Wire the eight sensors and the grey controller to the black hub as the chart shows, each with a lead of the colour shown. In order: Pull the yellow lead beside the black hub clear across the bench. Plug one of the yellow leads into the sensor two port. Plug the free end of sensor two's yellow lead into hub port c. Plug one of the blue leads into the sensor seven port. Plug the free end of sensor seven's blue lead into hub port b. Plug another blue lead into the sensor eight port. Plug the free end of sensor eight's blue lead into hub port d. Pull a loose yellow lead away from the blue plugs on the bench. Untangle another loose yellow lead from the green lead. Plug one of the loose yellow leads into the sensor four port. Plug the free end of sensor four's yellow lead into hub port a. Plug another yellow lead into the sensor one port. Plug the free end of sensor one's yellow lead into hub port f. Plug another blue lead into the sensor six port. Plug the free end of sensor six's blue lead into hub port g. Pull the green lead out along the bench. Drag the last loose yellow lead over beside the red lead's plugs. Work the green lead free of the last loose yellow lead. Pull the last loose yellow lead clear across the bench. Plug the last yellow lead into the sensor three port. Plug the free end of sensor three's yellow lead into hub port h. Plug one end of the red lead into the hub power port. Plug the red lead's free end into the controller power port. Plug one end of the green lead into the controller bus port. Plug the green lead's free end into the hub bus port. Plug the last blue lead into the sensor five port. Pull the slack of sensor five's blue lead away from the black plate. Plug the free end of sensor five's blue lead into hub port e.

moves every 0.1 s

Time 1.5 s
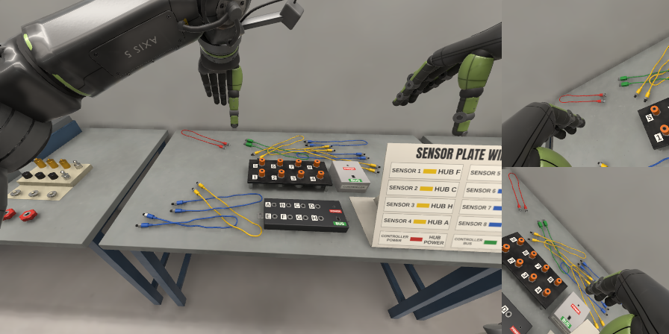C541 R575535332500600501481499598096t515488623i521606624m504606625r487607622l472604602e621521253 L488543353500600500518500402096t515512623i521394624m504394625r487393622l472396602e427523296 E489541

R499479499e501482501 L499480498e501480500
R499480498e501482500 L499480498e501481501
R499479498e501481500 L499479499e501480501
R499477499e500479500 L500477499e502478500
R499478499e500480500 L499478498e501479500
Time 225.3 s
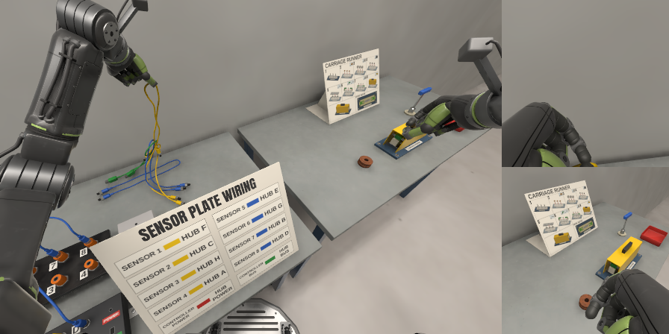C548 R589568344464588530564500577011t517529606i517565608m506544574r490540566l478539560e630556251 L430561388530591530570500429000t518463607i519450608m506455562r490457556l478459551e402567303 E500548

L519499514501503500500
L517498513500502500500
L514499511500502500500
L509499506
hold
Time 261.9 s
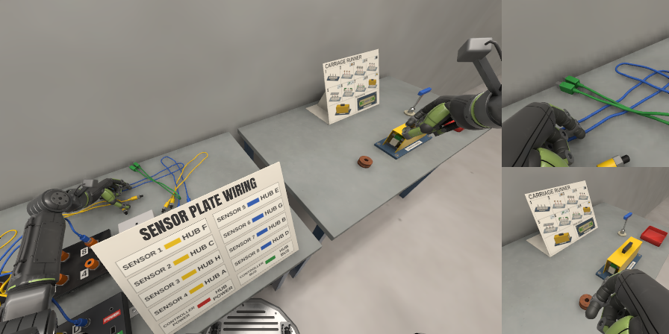C548 R589568344464588530564500577011t517529606i517565608m506544574r490540566l478539560e630557252 L385648350544588516533500406048t515496624i515410624m506456574r491460566l479461560e396614249 E500548

L500499497
L495499504
L490498509
L490498506
L493499499
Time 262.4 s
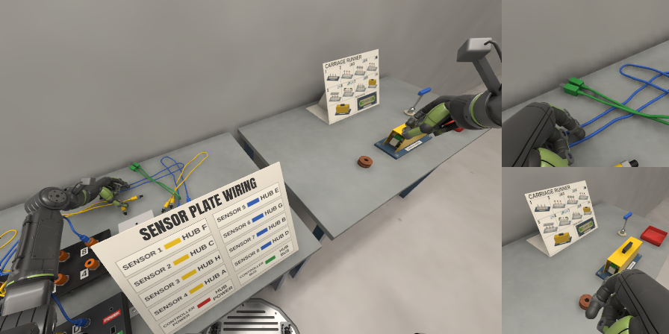C548 R589569344464588530564500577011t517529606i517565608m506544574r490540566l478539560e630557252 L382648352544588516533500406048t515496624i515410624m506456574r491460566l479461560e395613251 E500548

L498499492
L503498487
L505498485
L506499488
L515499500
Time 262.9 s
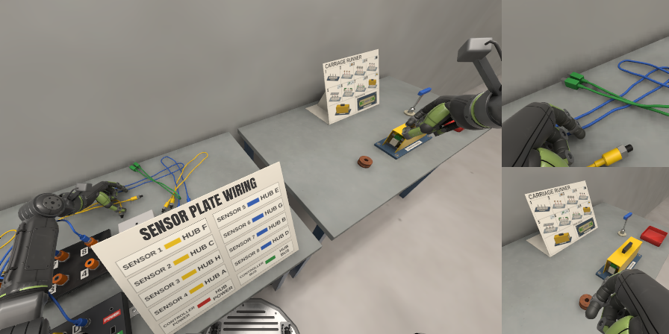C548 R589568344464588530564500577011t517529606i517565608m506544574r490540566l478539560e630557252 L383648347544588516533500406048t515496624i515410624m506456574r491460566l479461560e395614246 E500548

L522497511
L516497510500500500500
hold
hold
L499498499
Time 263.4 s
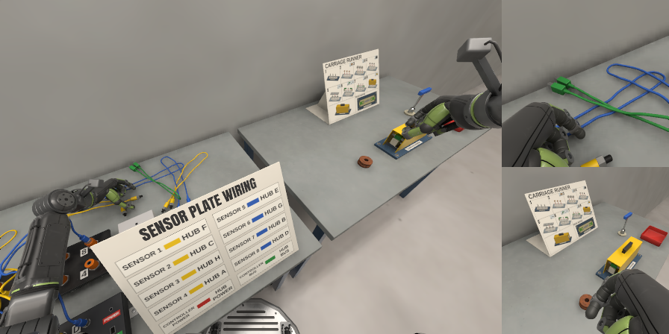C548 R589569344464588530564500577011t517529606i517565608m506544574r490540566l478539560e630557252 L389648350544588516533500406048t515496624i515410624m506456574r491460566l479461560e397615247 E500548

hold
L500499500
hold
hold
hold
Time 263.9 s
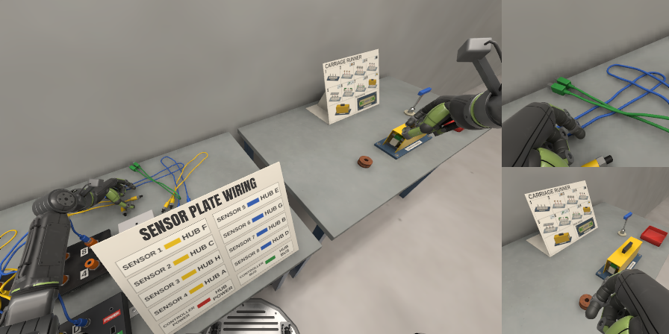C548 R589569344464588530564500577011t517529606i517565608m506544574r490540566l478539560e630557252 L389647350544588516533500406048t515496624i515410624m506456574r491460566l479461560e397615248 E500548

L499501497500495500500t500499498i499504496
L499501495500491500500t501492492i500513483
L499500496500494500500t501489483i501512484
Lt500491485i501509489
L500500499t500491491i501509498
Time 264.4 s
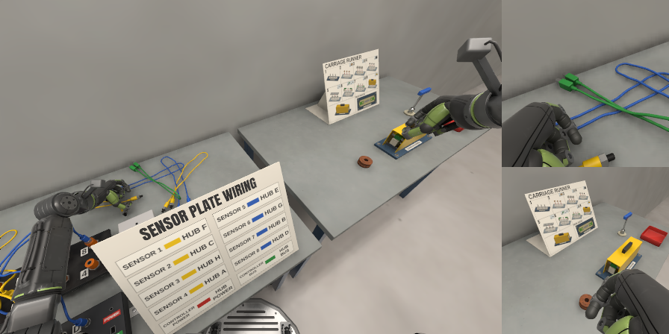C548 R589568344464588530564500577011t517529606i517565608m506544574r490540566l478539560e630557252 L388648349543588519541500409028t516484608i516425608m506456574r491460566l479461560e399617246 E500548

Lt501490497i501505500
Li501505500
Lt500498500i500503500
Li500503500
Lt500499500
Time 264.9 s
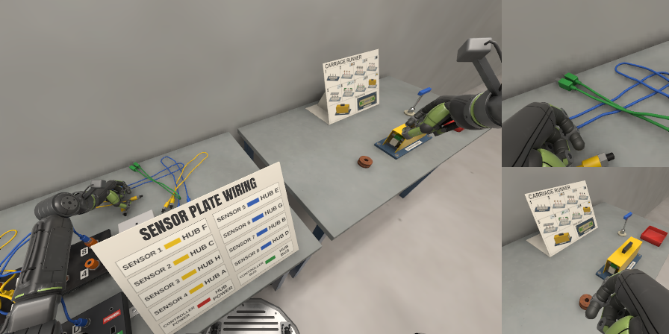C548 R589568344464588530564500577011t517529606i517565608m506544574r490540566l478539560e630557252 L389648349543588519541500409017t517477607i517432608m506456574r491460566l479461560e399617246 E500548

Lt501497500
Lt501498499i501504499m500500499l500500499
L500500499t500498500i500501500m499500500l501500500
L501501500i500499500l501500500
L502502500m500500501
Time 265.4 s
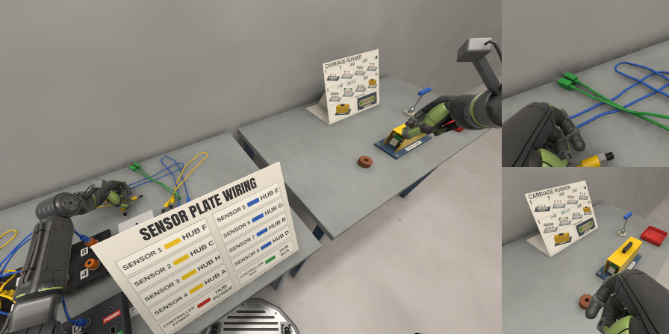C548 R589568344464588530564500577011t517529606i517565608m506544574r490540566l478539560e630557252 L389649349543588519541500409013t517473607i517433608m506457574r491460566l479461560e399617246 E500548

L501502500i500499500
hold
L500500499
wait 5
L500498498
hold
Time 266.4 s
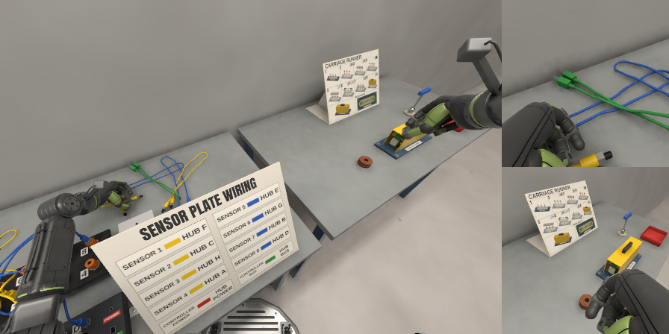C548 R589568344464588530564500577011t517529606i517565608m506544574r490540566l478539560e630557252 L389649349543588519541500409013t517473607i517433608m506457575r491460566l479461560e399617245 E500548

hold
hold
L499501500
L499503500
L500504500
L500504499
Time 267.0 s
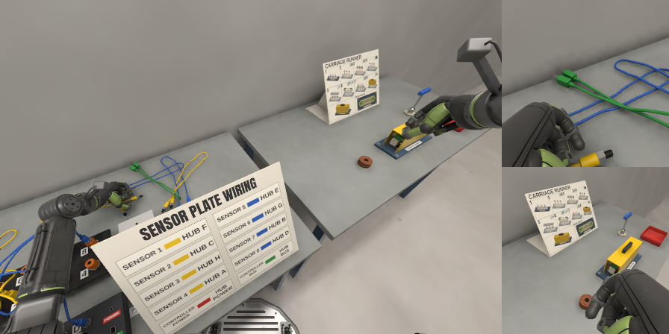C548 R589568344464588530564500577011t517529606i517565608m506544574r490540566l478539560e630557252 L389651349543588519541500409013t517473607i517433608m506457575r491460566l479461560e400617246 E500548

L500505499
L500505499
L500505499
L500505499
L500505499
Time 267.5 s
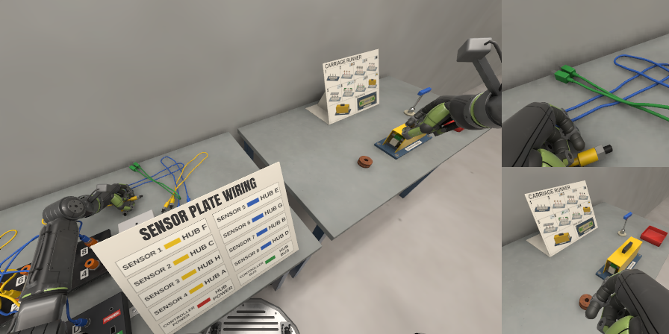C548 R589569344464588530564500577011t517529606i517565608m506544574r490540566l478539560e630557252 L389654349543588519541500409013t517473607i517433608m506457575r491460566l479461560e400618246 E500548

L499505499
L500499499r499500501
Ll499500500
hold
hold
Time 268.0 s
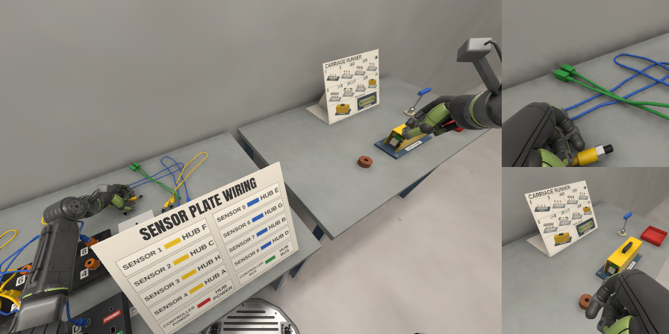C548 R589568344464588530564500577011t517529606i517565608m506544574r490540566l478539560e630557252 L389654349543588519541500409013t517473606i518433608m506457575r490460566l478461560e400618246 E500548

hold
Ll501500500
hold
Lt500495500i500505500
hold
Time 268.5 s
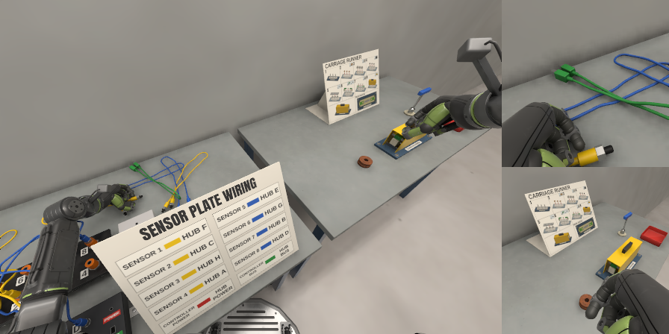C548 R589568344464588530564500577011t517529606i517565608m506544574r490540566l478539560e630557252 L389654349543588519541500409012t517472607i517434608m506457575r490460566l479461560e400618246 E500548

Li500505500
Li501505500
Li501505500
Lt501498500i501505500
Lt501497500i499500500
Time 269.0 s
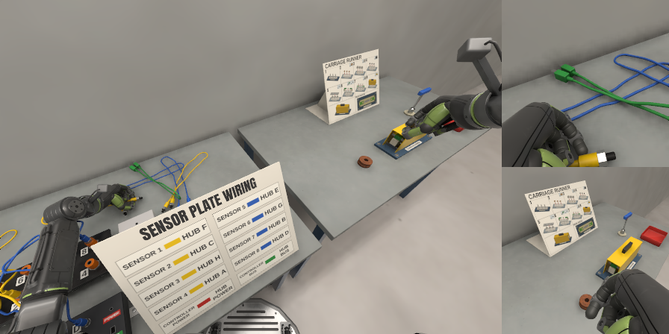C548 R589568344464588530564500577011t517529606i517565608m506544574r490540566l478539560e630557252 L389654349543588519541500409004t517468607i519441608m506457575r490460566l479461560e400618246 E500548

Lt500499499i500502499
L499500499t500497498i500505498m500500498r500500498l500500499
Lt500495497i501508496m500500497r500500497l501500497
L500501499t501494497m500500497
Li501507497m500500497r500500497l501500497
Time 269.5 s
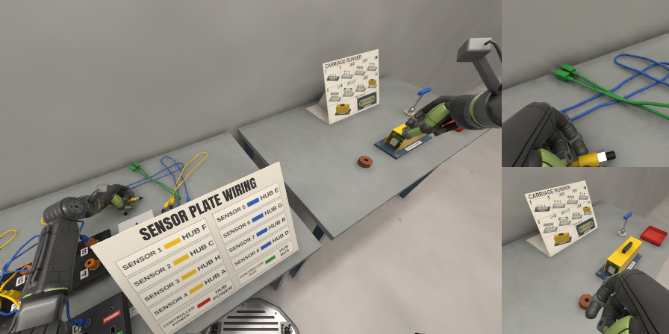C548 R589569344464588530564500577011t517529606i517565608m506544574r490540566l478539560e630557252 L389654349543588519541500409002t517467606i518443607m506457572r490460564l479461557e400618246 E500548

Lm500500497r500500497
Lm500500497l500500498
L500501500t500494497m500500497r500500497l500500498
hold
L500501499m500500497r500499497l501499498
hold
Lm500500497r500499498l500499498
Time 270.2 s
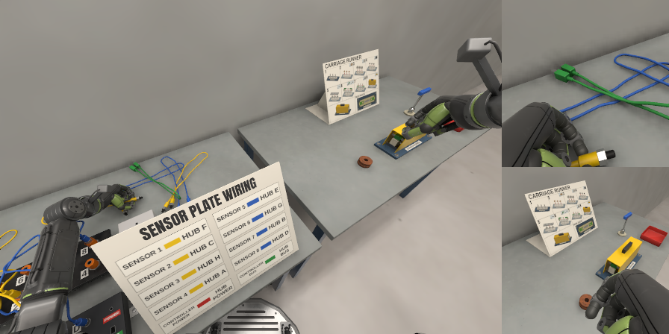C548 R589568344464588530564500577011t517529606i517565608m506544574r490540566l478539560e630557252 L389654350543588519541500409002t518466606i518443608m506456565r490459558l479460553e400618246 E500548

hold
hold
L500486499t501492497i502508496m500499499r500498499l500499499
L500470499t501487494i503513493m500499500l500499500
L498454498501501501500t501485492i503515491m500499500
L498448494502503503500t501484491i503515491
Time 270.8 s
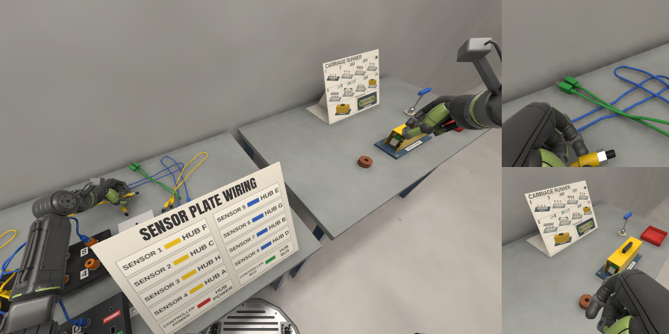C548 R589568344464588530564500577011t517529606i517565608m506544574r490540566l478539560e630557252 L389643349543588519540500408002t518466606i519444608m506455563r490457556l478459551e397616245 E500548

L496447485504506506500t502484491
L494450477506508508500m500500499l500500499
L492454472507510510500
L492456470507512511500
L492457469508512512500
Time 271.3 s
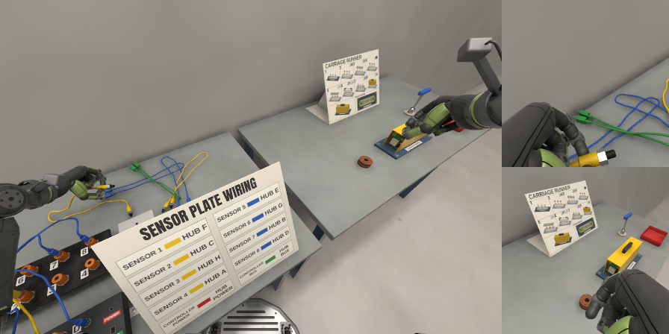C548 R589568344464588530564500577011t517529606i517565608m506544574r490540566l478539560e630557252 L385617337530592523524516404002t518466606i519444608m507455563r490457556l478459551e388609235 E500548

L491458468508512512500e493491479
L491459468508512512500
L491460468508512512500
L489464468508513512500
L487468468508513512500
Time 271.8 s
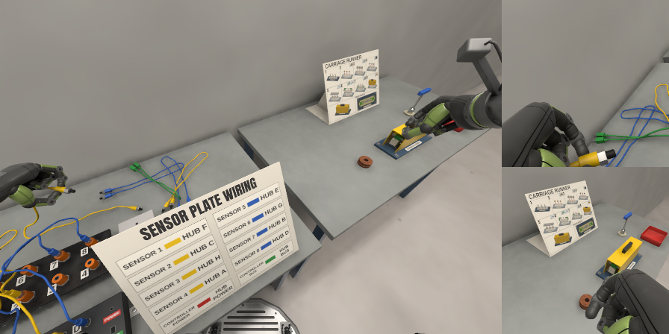C548 R589568344464588530564500577011t517529606i517565608m506544574r490540566l478539560e630557252 L380595320514593533497534406002t518466606i519444608m507455563r490457556l478459551e386605225 E500548

L485475467508512512500
L484481465508512512500
L481488465508512512500
L479494465507512512500
L478497464507512512500
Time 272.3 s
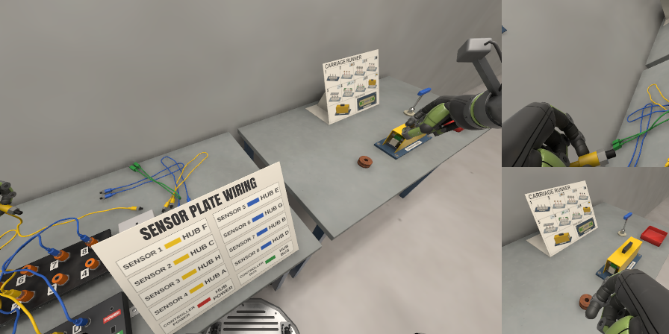C548 R589568344464588530564500577011t517529606i517565608m506544574r490540566l478539560e630557252 L370586302501589545468543416001t518466606i519444608m507455563r490457556l478459551e389606218 E500548

L477499464508512512500
L476501464508512512500
L477501465508512512500
L481501468508512512500
L486501473508512512500e501495486
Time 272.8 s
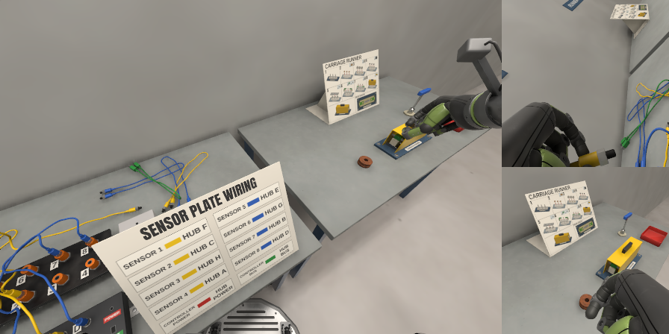C548 R589568344464588530564500577011t517529606i517565608m506544574r490540566l478539560e631557252 L358586284493580559440544433002t518466607i519444608m507455563r490457556l478459551e391607215 E500548

L496501482508511512500e502494482
L505501491508511513500e504496483
L516501501508512513500e507502491
L525501510508512512500
L531502516508512512500
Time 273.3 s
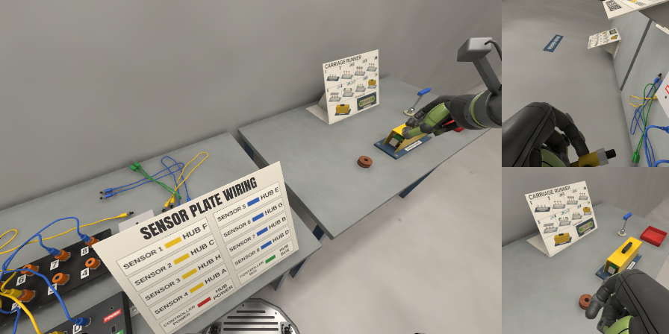C548 R589568344464588530564500577011t517529606i517565608m506544574r490540566l478539560e630557252 L363586281490568573418536455002t518466607i519444608m507455562r490457556l478459551e394607209 E500548

L534504519508512512500
L533508518508512512500
L530511515508512512500
L527515512508511512500
L525519510508511512500e519512501
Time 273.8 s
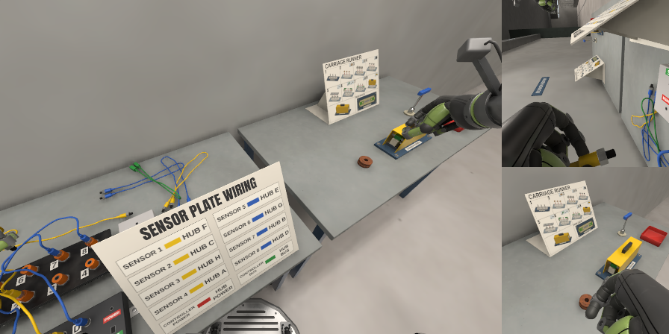C548 R589568344464588530564500577011t517529606i517565608m506544574r490540566l478539560e630557252 L380591290492554584404519479002t518466607i519444608m507455563r490457556l478459551e402615213 E500548

L524523508508512512500e518507491
L521528506507512511500e518505488
L517538505506510509500e523509493
L513545504505508508500
L507539502
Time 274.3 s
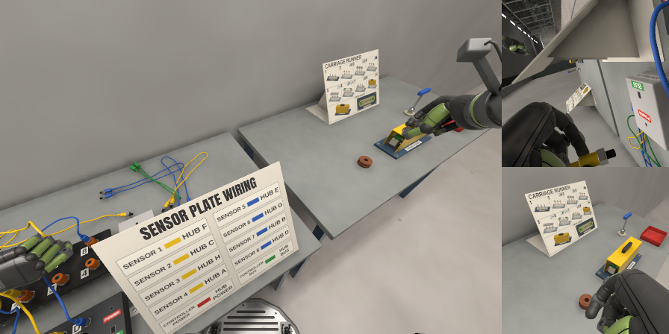C548 R589568344464588530564500577011t517529606i517565608m506544574r490540566l478539560e630557252 L391609294500541591400501499002t518466607i519444608m507455562r490457556l478459551e414620210 E500548

L502528500
L499515499500500500500
L499505500
hold
hold
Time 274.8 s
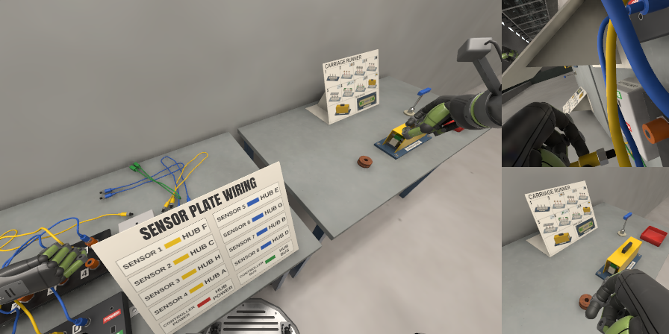C548 R589568344464588530564500577011t517529606i517565608m506544574r490540566l478539560e630557252 L392617294500541591400500500002t518466607i519444608m507455562r490457556l478459551e419621209 E500548

hold
hold
hold
L499500500
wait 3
L500512497
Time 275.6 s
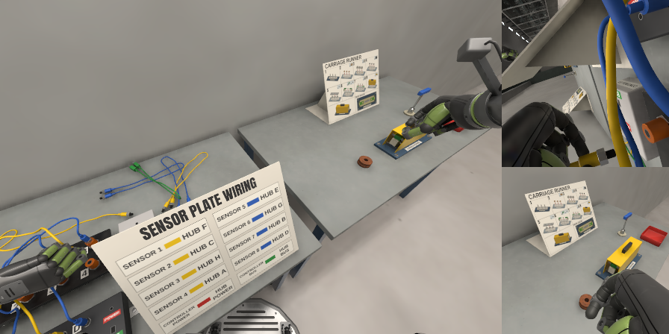C548 R589568344464588530564500577011t517529606i517565608m506544574r490540566l478539560e630557252 L391618294500541591400500500002t518466607i519444608m507455562r490457556l478459551e418621209 E500548

L501523495e509499491
L501521496e505496488
L501513498e501496490
L500507499
hold
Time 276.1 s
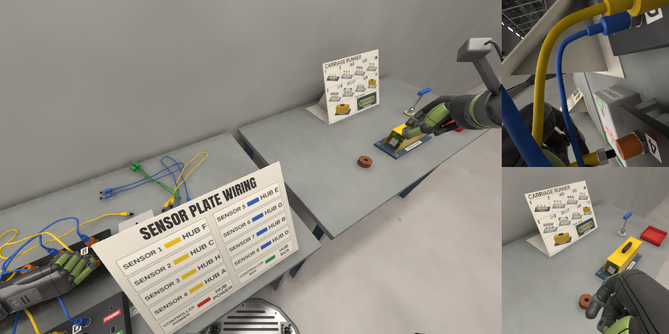C548 R589568344464588530564500577011t517529606i517565608m506544574r490540566l478539560e630557252 L392626293500541591400500500002t518466607i519444608m507455562r490457556l478459551e421620205 E500548

hold
hold
hold
hold
L499500500
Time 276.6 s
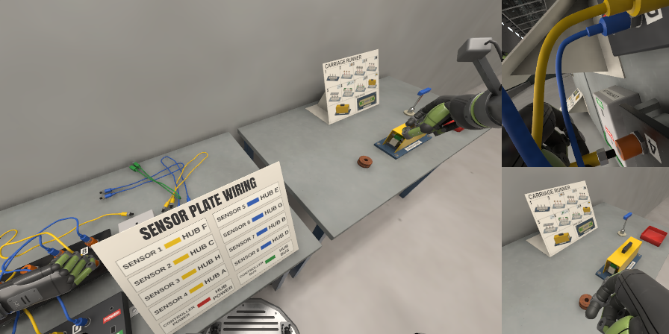C548 R589568344464588530564500577011t517529606i517565608m506544574r490540566l478539560e630557252 L392626293500541591400500500002t518466607i519444608m507455562r490457556l478459551e421620205 E500548

L499501500
L500503500
L500504500
L500504500
L499504500
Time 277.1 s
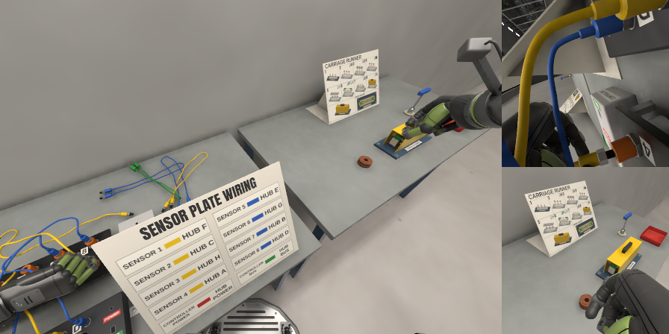C548 R589568344464588530564500577011t517529606i517565608m506544574r490540566l478539560e630557252 L392628293500541591400500500001t518466606i519444608m507455562r490457556l478459551e421620205 E500548

L499503500
hold
hold
L496502499t502481489i503517489
L494502498t503477485i504521485
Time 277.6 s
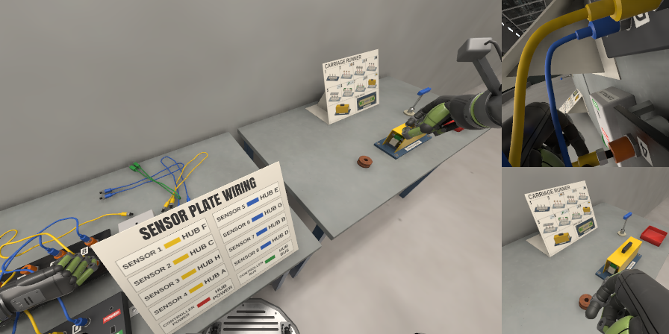C548 R589568344464588530564500577011t517529606i517565608m506544574r490540566l478539560e630557252 L391628293500541591400500500001t518466606i519443608m507455562r490457556l478459551e421621205 E500548

L494502498
L496503499t503477485i505522484
L497506500
L497509500
L497511499
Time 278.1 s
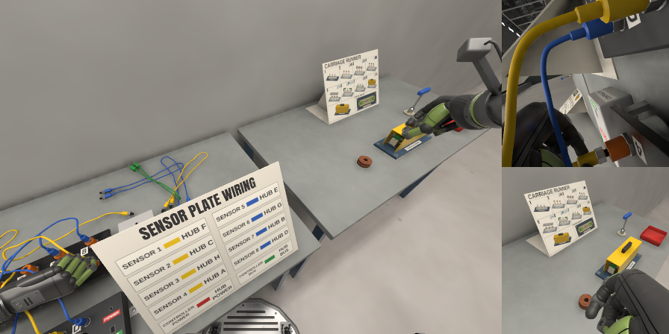C548 R589568344464588530564500577011t517529606i517565608m506544574r490540566l478539560e630557252 L390629293500540592400500500001t517465606i518443608m507455562r490457556l478459551e420621206 E500548

L497512499
L497511500
L497510499
hold
hold
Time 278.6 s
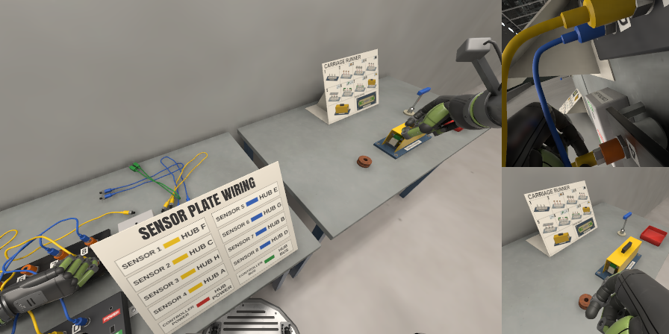C548 R589568344464588530564500577011t517529606i517565608m506544574r490540566l478539560e629557253 L390631293500540592400500500001t516465606i518443608m507455562r490457556l478459551e420621206 E500548

hold
L497504499
L497501499t504482489i504519487m500500502r500500501l500500501
L497500500t503493496i502506494m500501506r500503503l501501503
Lt501504500i499495499m500499508r500503506l501502507
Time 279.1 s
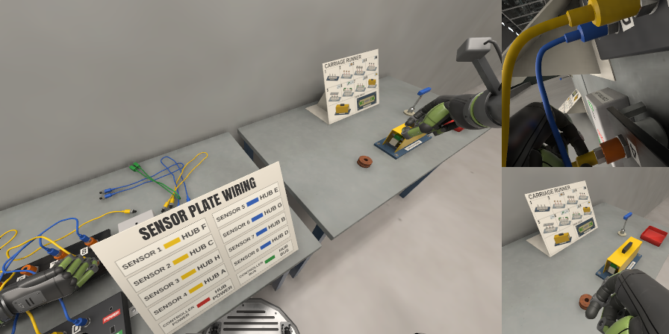C548 R589568344464588530564500577011t517529606i517565608m506544574r490540566l478539560e630557252 L390630293500541591400500500001t517465606i519441608m507456567r490459559l478459553e421621206 E500548

Lt501507501i499492499m500501509r500502507l501501505
Lt500508502i498493500m500500506r500500506l500501503
Lt500504501i499496500m500501503l500500502
Li500499500
Li500501500l500500502
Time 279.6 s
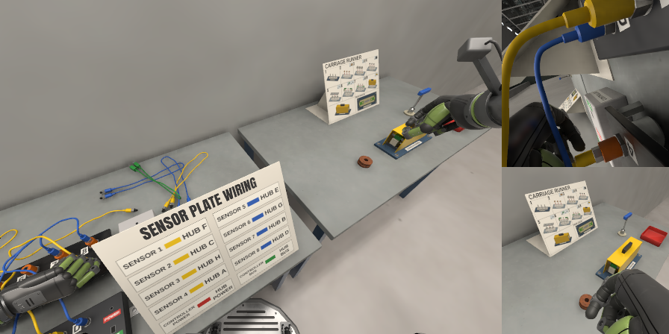C548 R589568344464588530564500577011t517529606i517565608m506544574r490540566l478539560e630557252 L390631293500541591400500500011t517472607i517434608m507457574r490460566l478461558e421621206 E500548

hold
L500496494
L500489484
L499478479e494484475
L499466480e489481473
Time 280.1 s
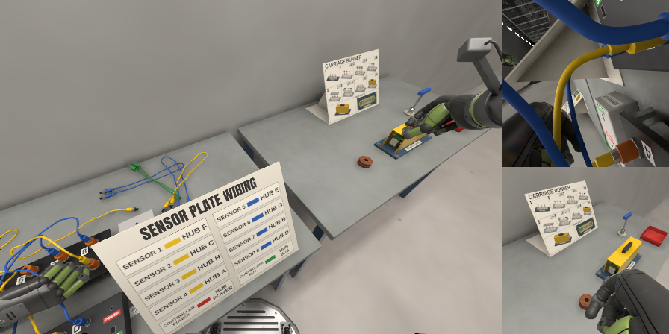C548 R589568344464588530564500577011t517529606i517565608m506544574r490540566l478539560e630557252 L390624286500541591400500500011t517472607i517435608m507457574r490460566l478461559e421617200 E500548

L500458484e489485482
L500454490
L500458495
L499468497
L499480499
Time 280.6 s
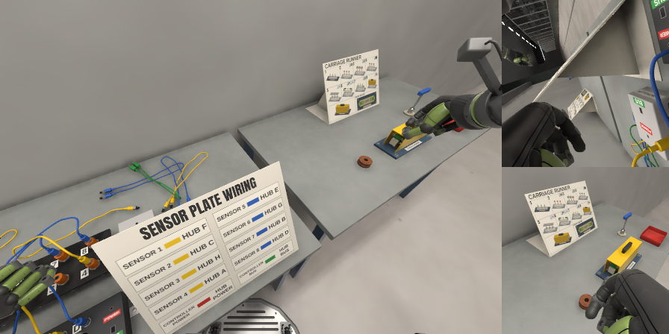C548 R589568344464588530564500577011t517529606i517565608m506544574r490540566l478539560e630557252 L390603281500541591400500500011t517472607i517435608m507457574r490460566l478461559e414611194 E500548

L500491500
hold
hold
hold
hold
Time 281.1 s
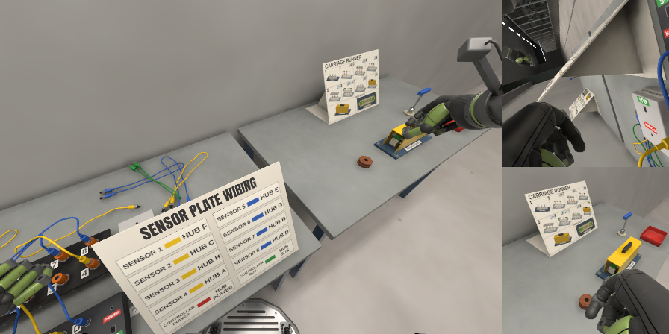C548 R589568344464588530564500577011t517529606i517565608m506544574r490540566l478539560e630557252 L391602281500541591400500500011t517472607i517435608m507457574r490460566l478461559e413610194 E500548

hold
L499501501
hold
hold
hold
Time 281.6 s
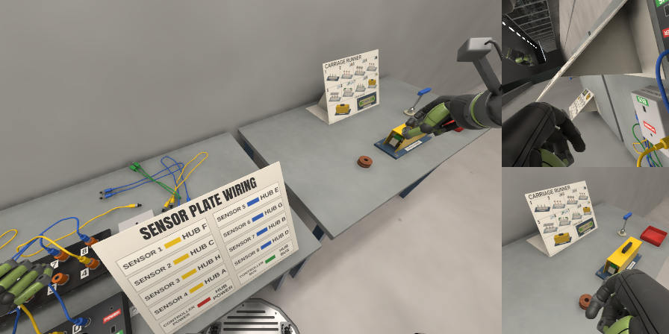C548 R589568344464588530564500577011t517529606i517565608m506544574r490540566l478539560e630557252 L390602281500541591400500500011t517472607i517435608m507457574r490460566l478461559e413611194 E500548

hold
hold
hold
hold
hold
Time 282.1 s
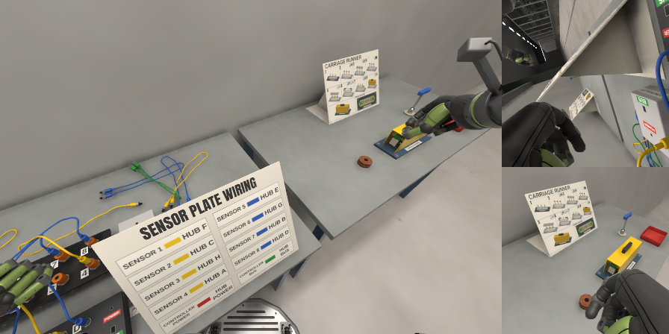C548 R589568344464588530564500577011t517529606i517565608m506544574r490540566l478539560e630557252 L390602281500541591400500500011t517472607i517435608m507457574r490460566l478461559e413611194 E500548

hold
hold
hold
hold
hold
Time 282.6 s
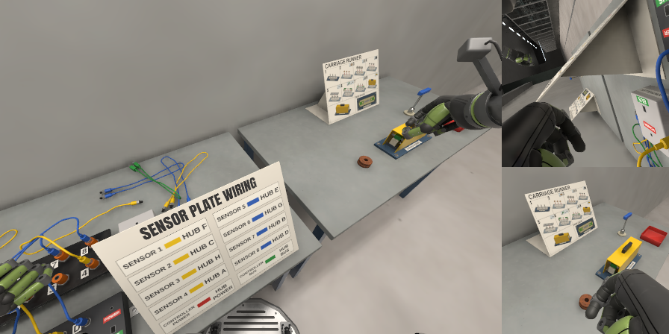C548 R589568344464588530564500577011t517529606i517565608m506544574r490540566l478539560e630557252 L390602281500541591400500500011t517472607i517435608m507457574r490460566l478461559e413611194 E500548

hold
hold
hold
hold
L502497508497497497500t500501499i500498500
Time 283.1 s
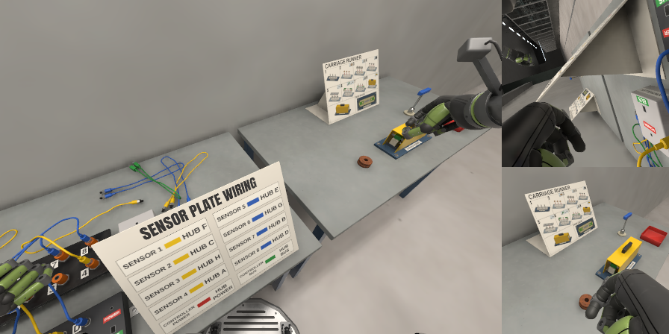C548 R589568344464588530564500577011t517529606i517565608m506544574r490540566l478539560e630557252 L391602282500541591400501499011t517472607i517435608m507457574r490460566l478461559e413611194 E500548

L506496518494494494500
L508494525492492491500t500501500
L509493529491490489500
L510493530490489489500
L510494530490489489500
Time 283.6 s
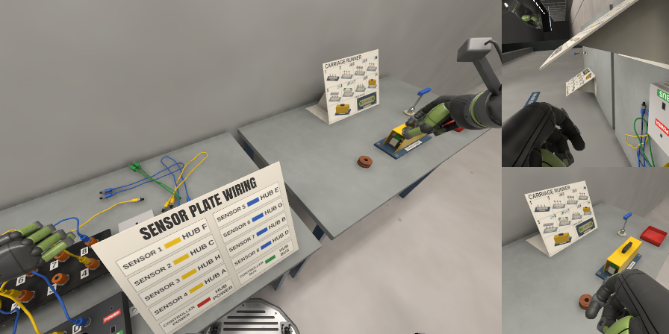C548 R589568344464588530564500577011t517529606i517565608m506544574r490540566l478539560e630557252 L395600296494557582403517481013t517473607i517433608m507457574r490460566l478461559e407610198 E500548

L508495529490489489500e480493510
L507496527490489488500
L505498524490489488500
L504500522491489489500
L502503520491489489500
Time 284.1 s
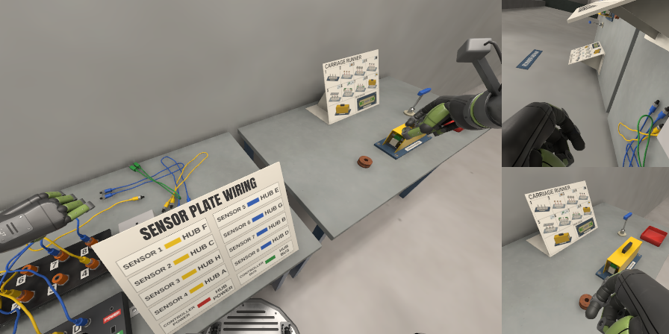C548 R589568344464588530564500577011t517529606i517565608m506544574r490540566l478539560e630557252 L399600309493573568415531458013t517473607i517433608m507457574r490460566l478461559e396606205 E500548

L500504518490489489500
L499505516490489489500
L499506516490489489500
L498507516490489489500
L498506515491490489500
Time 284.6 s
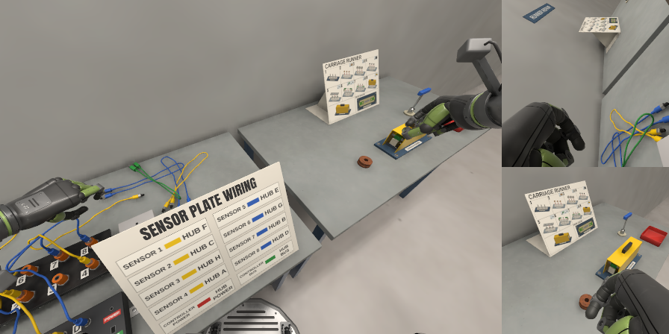C548 R589568344464588530564500577011t517529606i517565608m506544574r490540566l478539560e630557252 L398604317497586551433537435013t517473607i517433608m507457574r490460566l478461559e389603212 E500548

L498506515491489489500
L498506515490489489500
L498507514490489489500
L498507514490489489500
L498507514490490489500
